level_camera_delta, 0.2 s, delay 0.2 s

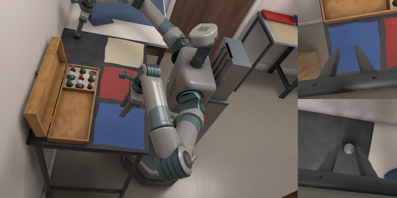R -222 996 1295, -25 97 0, -2 0 100, 48. L 86 875 641, -24 97 -1, -2 0 100, 44. Base. Camera 1054, 18 76 63, 97 -23 0

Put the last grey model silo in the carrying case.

R500515500 L500500500 B500500500
